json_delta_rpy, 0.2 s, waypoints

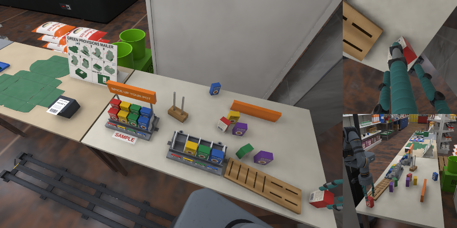R 429 -306 101, 0 0 -100, 100 -8 0, 62. Base. Camera 2 208 815, 50 31 -81, 52 -85 0

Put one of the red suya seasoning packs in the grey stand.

{"arm": {"position": {"x": -0.7, "y": 1.3, "z": -19.4}, "rotation": {"roll": -0.2, "pitch": 0.0, "yaw": -0.2}, "grip": 0.48}, "base": {"forward": -0.1, "left": 0.3, "turn_left": 0.0}}
